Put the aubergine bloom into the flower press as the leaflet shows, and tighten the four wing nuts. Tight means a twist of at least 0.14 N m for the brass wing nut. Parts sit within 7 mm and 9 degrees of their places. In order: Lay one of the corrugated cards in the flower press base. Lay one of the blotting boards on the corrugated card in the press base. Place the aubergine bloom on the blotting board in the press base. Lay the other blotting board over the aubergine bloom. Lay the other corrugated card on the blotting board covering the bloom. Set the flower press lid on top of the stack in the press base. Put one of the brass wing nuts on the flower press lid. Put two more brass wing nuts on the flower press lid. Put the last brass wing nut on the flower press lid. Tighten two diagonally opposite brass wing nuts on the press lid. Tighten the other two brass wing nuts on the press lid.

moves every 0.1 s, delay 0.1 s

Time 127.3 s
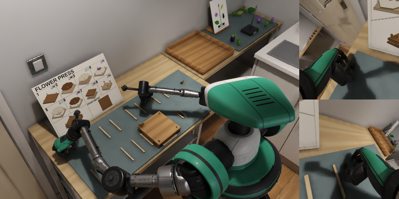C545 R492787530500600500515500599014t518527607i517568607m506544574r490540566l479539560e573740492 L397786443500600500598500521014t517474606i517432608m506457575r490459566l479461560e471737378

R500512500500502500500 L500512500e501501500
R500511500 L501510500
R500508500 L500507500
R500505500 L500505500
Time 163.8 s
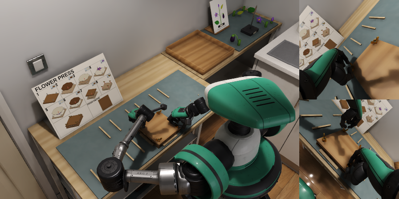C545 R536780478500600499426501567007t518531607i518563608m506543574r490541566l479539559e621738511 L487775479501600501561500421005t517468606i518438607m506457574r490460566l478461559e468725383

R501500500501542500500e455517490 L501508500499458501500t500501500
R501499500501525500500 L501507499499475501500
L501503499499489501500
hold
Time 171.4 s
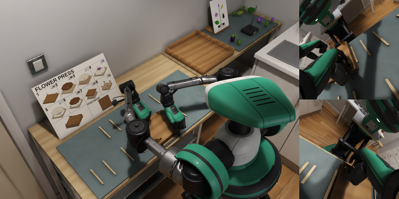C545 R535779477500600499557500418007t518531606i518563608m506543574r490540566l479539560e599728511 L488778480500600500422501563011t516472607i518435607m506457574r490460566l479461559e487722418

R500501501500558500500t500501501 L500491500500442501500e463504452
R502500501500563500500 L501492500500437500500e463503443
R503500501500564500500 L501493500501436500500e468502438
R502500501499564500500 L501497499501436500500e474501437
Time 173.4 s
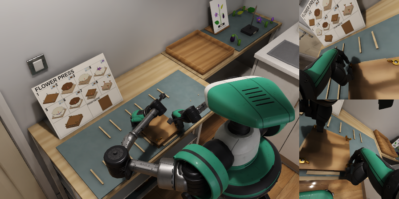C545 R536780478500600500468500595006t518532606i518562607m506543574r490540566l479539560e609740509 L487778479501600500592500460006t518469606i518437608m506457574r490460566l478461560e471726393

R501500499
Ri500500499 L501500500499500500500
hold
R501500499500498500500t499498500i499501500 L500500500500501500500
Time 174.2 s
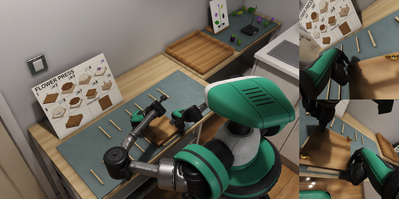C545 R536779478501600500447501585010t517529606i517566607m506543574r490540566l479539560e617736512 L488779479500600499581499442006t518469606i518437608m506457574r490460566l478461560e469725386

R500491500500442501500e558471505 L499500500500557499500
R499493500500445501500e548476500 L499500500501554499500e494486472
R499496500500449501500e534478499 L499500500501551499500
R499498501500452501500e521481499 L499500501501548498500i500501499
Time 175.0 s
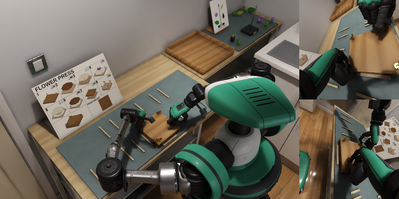C545 R536776478501600501408501461011t517529606i518566607m506543574r490540566l479539560e636722514 L487779480499600499455499410007t518469606i518437608m506457574r490460566l478461560e467722378

R498500500499446500500t500503499i500497499r500500499 L500500502500554498500
R499500499499441500500t501508497i501492497m500500498r500500497l500500498 L500500502499560499500
R499499499499438501500t500498500i500500501m500499500r500501500l499500500e449507501 L501499502499564499500e522500561
R500500498500436501500t501503499i501496499m500500499r500500499l500500499 L501498501499564499500
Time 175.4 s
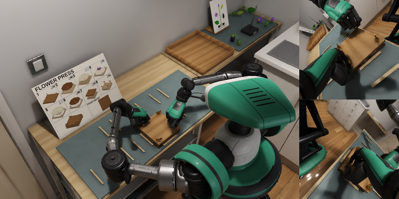C545 R535776478501600500460500408001t518536604i519559605m506544573r490540564l479539558e621725515 L487779480499600500406499466006t517469607i518437608m506457574r490460566l478461560e473726397

R500500498500436500500t499496502i499503502m500500502r500500502l500500501 L501498500499564499500
R500500498500438500500m500500501e444499490 L501498500499563499500t499500499i500501500
R500504498501447499500 L501498499499554499500
R501509499501459500500t500499501 L501497499499540500500t500503500i500499499
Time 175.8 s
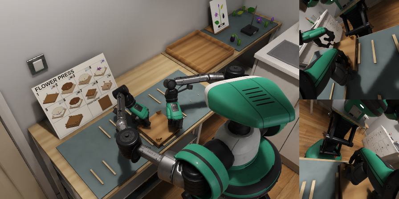C545 R535776477499600499544499410006t517532606i518562608m506543574r490540566l478539559e600726512 L488779481500600501414500550007t517469607i517436609m506457574r490460566l478461560e486723418

R501511499501487499500l501500500 L500498498499512500500t500503500i500499499
R500507500501516499500e511502504 L499496499499484501500t501502500i500498499e491498491
R499503501501541500500e531501509 L499494499500459501500i500499499e473501472
R500501502501555500500 L500491500500445501500e465503456
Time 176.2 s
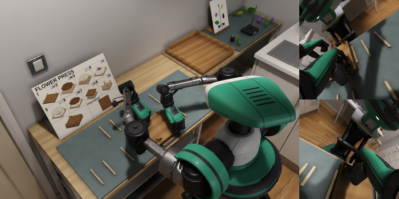C545 R535780477501600500550499413006t517532607i518562608m506543574r490540566l479539559e602727512 L488778480500600500417500556011t517472606i517434608m506457574r490460566l478461560e484722416

R500500502500562500500 L500491500501438500500e463505444
R501500501500564500500 L500494500501436500500i500500501e466504439
R502499501500564500500 L501496499501435500500e472502437
R503499500500563501500t502500500 L501498499501436500500t500498500i500502500e478497440
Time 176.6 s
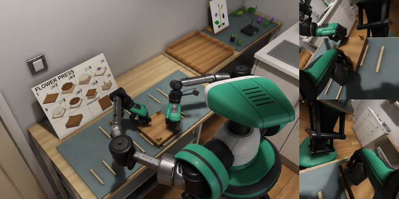C545 R534780478501600501468501405006t516531607i518562608m506543574r490540566l479539559e623726515 L487776480499600499403498475011t517471606i517434608m506457574r490460566l478461560e471723394

R503499500499558501500 L502497499502441499500t500498499
R502499499499553501500 L502499498502446499500t501493497i501506497m500500498r500500498l501500498
R501499499500549501500 L501497499502450499500t500500499i500501500m499500500r500500501l501500500
R501499499500547501500 L501499499501453500500t500496499i501505498m500500499r500500499l501500499
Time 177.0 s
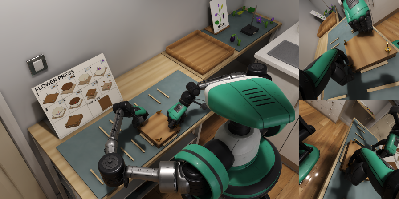C545 R535780478502600500410501456007t517531607i518563608m506543574r490540566l479539559e636723514 L487775480499600499450499413005t518467605i518438606m506457573r490460565l479461559e466720377

R501499500500546501500t502500499 L502499499501455500500t500502502i500499501m500500501r500500501l500500501e499497489
R501499500500547501500 L501499500501454500500t500497500i500504499m500500499r500500499l500500499e501508497
R500499500501549501500 L500499500500451500500t500502501i500498501m500500501r500500501l500500501
R500499500501551500500 L500499500500448501500i500498501
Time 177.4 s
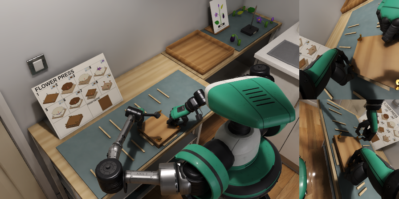C545 R536780478501600499402501519007t519531606i518563608m506543574r490540566l479539559e634727513 L487775479500600500511499401003t518466605i518440606m506457573r490460565l479461559e466721375

R500499500500556500500 L500499500500444501500
R501499500500559500500t499500500 L500500500500441501500e509507541
R501499500501552500500 L500505500500448501500
R501499499501540499500e456516490 L500508500499460502500
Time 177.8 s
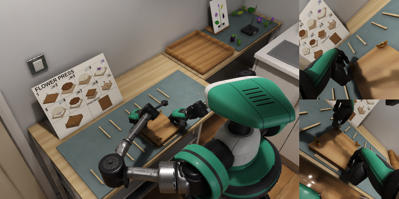C545 R536780478500600499442501582007t518531606i518563608m506543574r490540566l479539559e615738511 L487775479501600500577499437006t518468606i518437607m506457574r490460566l479461560e469724388

R501500499500523499500i500499499 L501507499499477501500
hold
hold
L501500500
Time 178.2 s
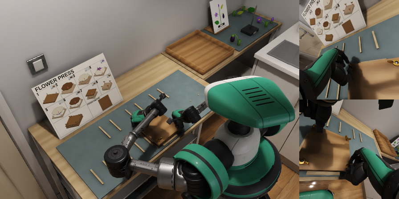C545 R536780478500600499467501594007t518531606i518563608m506543574r490540566l479539559e608740510 L487777479500600500592500461006t518469606i518437607m506457574r490460566l479461560e471726393

hold
R501500499500500500500
R501499499501493500500t500497501i500502500 L500501500499507500500
R501497500501480500500i500503500 L500504499499519500500
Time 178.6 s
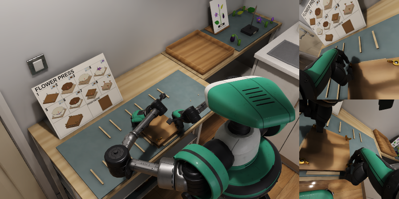C545 R536780478500600500467501594007t518531606i518563608m506543574r490540566l479539559e609739510 L488778479500600500592500460006t518469606i518437607m506457574r490460566l479461560e471726392

R501494501501464500500e536478512 L500505499500536500500
R500491501500450500500e552470512 L500503499500550499500
R499490500500443500500e558470508 L500501500500557499500
R499492500500444501500e552475502 L499500500500556499500e493487469
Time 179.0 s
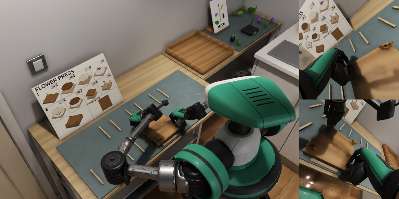C545 R536778478501600501423501564012t518528607i518566608m506543574r490540566l479539559e626729514 L488779479500600498558499419006t518469606i518437608m506457574r490460566l479461560e467723380

R499495500500447501500e540478499 L499501500501552499500t499500501i500501500
R499497500499451501500e526481498 L499500501501549498500
R498498501499453501500 L499499501501546498500
R498499501499454501500t500503499i500497500 L498499501501546499500
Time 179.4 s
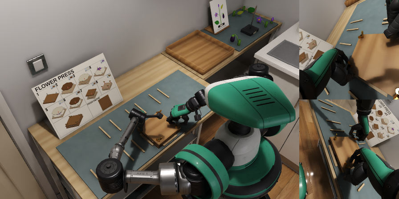C545 R536776478501600501400501498012t518528607i518566608m506543574r490540566l479539559e637722514 L488779479500600499490498400007t518469607i518437608m506457574r490460566l479461560e466720375

R498499501499453500500t500504498i500497499r500500499 L499500501500547499500t498500500i499501500
R498499500499452500500t500501500i500499500r500500499 L499500502500548499500
R498500500499448500500t500501499i500498499 L500499502500552498500
R499500499500443500500t500506497i501493497m500500498r500500498l500500498e462506504 L500499502499558498500
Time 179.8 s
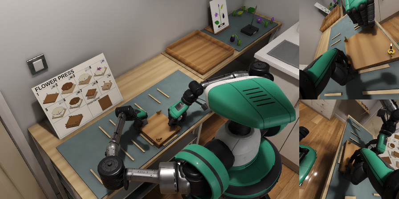C545 R535776478501600501422501437008t518531606i518564607m506543574r490540566l479539559e631722515 L487779480499600499432499426006t518469607i518437608m506457574r490460566l479461560e468724384

R499500499500438500500t500501501i500499501m500501500r500500501l500500501 L501499502499563498500
R499499499500436500500t500502500i500498500m500501500r499500500l500500501 L501499501499564499500
R499500498499436500500t500497502i500503502m500500501r500500501e442503495 L501499500499564499500t499500499i500501499
R500500498500437500500i500502501 L501498500499564499500
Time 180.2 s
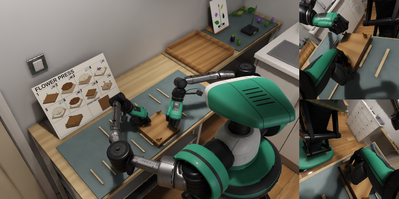C545 R535776477500600500496500400004t518534605i518561607m507544573r490540566l479539560e611725515 L488779480499600500400499503007t517469607i518436608m506457574r490460566l479461560e478725407

R500503498500444500500 L501498499499557499500
R501508499501454499500 L501498499498546499500t499501499i500501499
R500510499501479499500 L500497499499521500500t500503500i500499499
R500508500501508500500e504501502 L500496499499492501500i500499499e495496496
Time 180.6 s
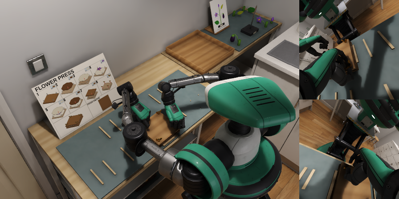C545 R535778477500600499563499422007t518531606i518563608m507543574r490540566l479539560e596726511 L488779480500600499427501568008t516470606i517435608m506457574r490460566l479461560e489723421

R500505501501535500500e527500508 L499495499500466501500i500499499e477500476
R500502501501551500500e542501511 L500492500501449501500t501500500e467503460
R501500501500560500500 L500491500501439501500e462506446
R502500501500564500500 L501493499501436500500i500500501e464504439
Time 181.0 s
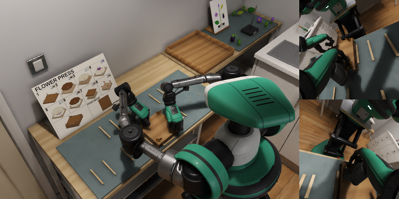C545 R534780477500600501518501402007t517531606i518563608m507543574r490540566l479539560e610726514 L488777480499600499403499525011t517472606i518434607m506457574r490460566l479461560e478723407

R502500501500564500500 L501495499501435500500
R502499500499564501500 L501496499501435500500
R502499500499560502500e547490497 L501498499502439499500i500501500
R502499499499555502500 L501499499502445499500t501495499i501505498m500500499r500500499l500500499
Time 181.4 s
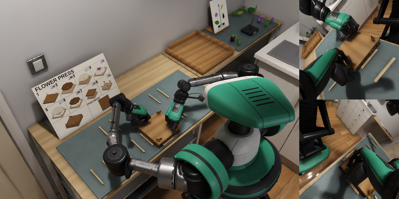C545 R535780478501600501435501424007t517531607i518563608m507543574r490540566l479539560e631724515 L487776480498600498419497441011t517472606i518434608m506457574r490460566l479461560e468724385

R502499499500550501500t502500500 L501498499502449500500t500497500i500503500m500499500r500499500e493487468
R501499499500548501500e515504496 L501498499502452500500t500496499i500504499r500500499
R501499499500546501500 L502498499502454500500t500492497i501508497m500500497r500500497l501500498
R501499499500547501500t501501499 L502500499501454500500t500501500i500501500m500500501r500500501l500500501
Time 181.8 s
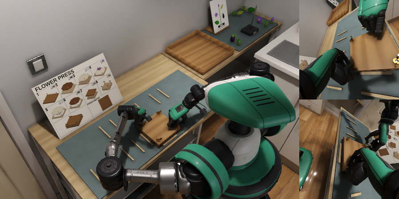C545 R536780478501600500402501482008t518531607i518563608m507543574r490540566l479539560e638724513 L487775480499600499475499403004t518467605i518439607m506456574r490460565l479461559e466719374

R500499500500548501500 L501499500500452500500t500503502i499497502l500500501
R500499500500551501500 L500499500500450501500i499495502m500500502r500500502
R500499500500555501500t501501500e456521501 L500499500500446501500
R501499500501559500500i499499499 L500500500500441501500
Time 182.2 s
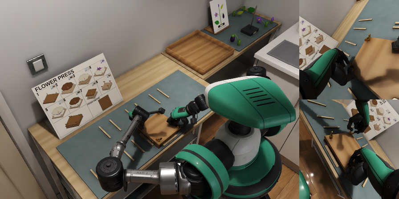C545 R536780478501600499412501548007t518531606i518563608m507543574r490540566l479539560e627731513 L487775479500600499541499409006t518468606i518438608m506456574r490460566l478461560e467720379

R501499500501554500500 L500503500500445502500
R501499500501545500500t499500500e452518490 L500507500500455502500
R501499499501528500500i500498499 L501508499500472501500
R501499499501512500500 L501504499499487501500
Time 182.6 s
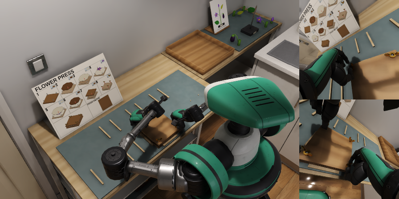C545 R536780478500600500463500593007t518532606i518563608m507543574r490540566l479539560e609739510 L487778479500600500590500456006t518469607i518437608m506456574r490460566l478461560e471725392

hold
hold
Re499496501
hold
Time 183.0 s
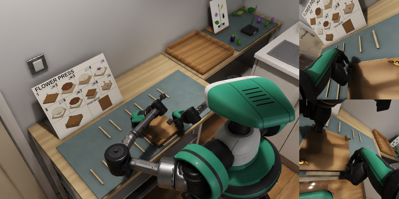C545 R536780478500600501468499595007t518532606i518563608m507543574r490540566l479539560e608738510 L487778479500600499592500461006t518469607i518437608m506456574r490460566l478461560e471725394

hold
R500498499499487500500t500497500i499501499 L501501500501514499500
R500496500499472499500i499502499 L501502500501529499500e491494475
R500492500500455500500i499503500 L501502499501546499500
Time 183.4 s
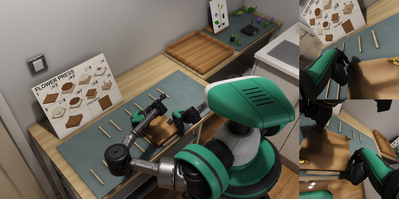C545 R536780478500600500457500590008t518530606i518563607m507543574r490540566l479539560e613735512 L487779479500600500587500450006t518469607i518437608m506456574r490460566l478461560e470724389

R500490500500444500500 L500501499500555499500
R499491500500443501500i500501501e556473504 L500501500500557499500e492491463
R499494501500447501500e545476500 L499500500501553499500e495486475
R499497501499451501500e533477499 L499500500501549499500
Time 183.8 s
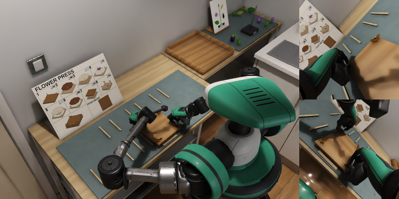C545 R536777478501600500408501540011t518529606i517566608m507543574r490540566l479539560e632726514 L488779479500600499532499405007t518469607i518437608m506456574r490460566l478461560e466720376

R499498501499454501500 L499500501501546499500t499500500i500501500
R498498501499456501500 L499500501501544499500
R498499500499455501500i500499499 L499500501501545499500
R498499500499453501500t500505499i501495498m500500499r500500499l500500499 L499499502501547499500
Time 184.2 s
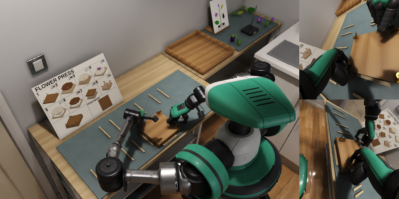C545 R536776478501600500403501477011t518529606i518566608m507543574r490540566l479539560e637721514 L488779479500600500470500405007t518469607i518437608m506456574r490460566l478461560e466720376

R498500500499451501500t500502500i500498500m500500501r500500501l501500500 L500499502500549499500t498500499e507520528
R499500500500446500500t500503499i500497499m499500500r500500499 L500499502500554499500
R499500499500441500500t501508497i501493497m500500497r500500497l500500498 L500500501500560499500
R499499498499438501500t500498500i500500501m500501500r499500500l499500500e449507501 L500499501500563499500
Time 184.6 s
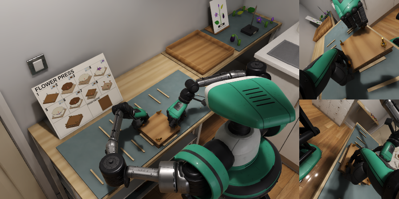C545 R535777478501600501441501419005t518532605i518562607m506543574r490540565l479539559e626723515 L488779480499600500415499447006t517469606i518437608m506457574r490460566l478461560e470726390

R499500498499437500500t500502500i500497500m500500499r500500499l500500499 L501499501499564499500e528493564
R500499499500436500500t499496502i499503502m500500502r500500502l500500501 L501498501499564499500
R501501498500437500500e444500490 L501498500499563499500e538488557
R500504498500446500500 L501498499499554500500t499501501i500502499
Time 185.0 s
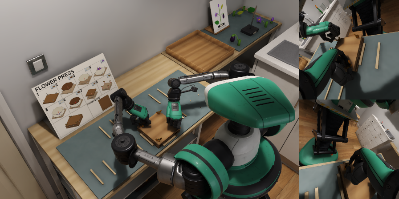C545 R535776477500600499524499403004t518533606i518561607m506543573r490540565l478539559e604724513 L488779480500600501405500531007t517469606i518436608m506457574r490460566l478461560e483723414

R500509499501460500500 L500497499499541500500t500503501i500499499
R501510499501488499500 L500497499499513500500t500504501
R501508500501516499500 L500496499500484500500t501502500i500499498
R500504501501541500500e532502509 L499495499500459501500e474502471
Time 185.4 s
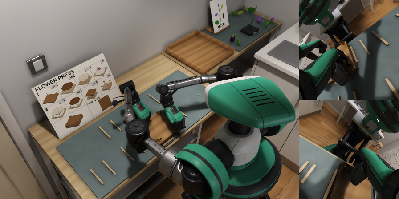C545 R535779477501600499559499420006t517532606i518562608m506543574r490540566l478539559e598726512 L488779480501600500425500566011t516472607i517435608m506457574r490460566l478461560e487722419

R499501502501555500500e546499511 L499492500500445501500i500499500e465502456
R500499501500562500500t501500500 L500491500500438500500e464504445
R502499501500563500500 L501493499501436499500i500500501e466504438
R503499501500563500500 L501496499501436499500e472500438
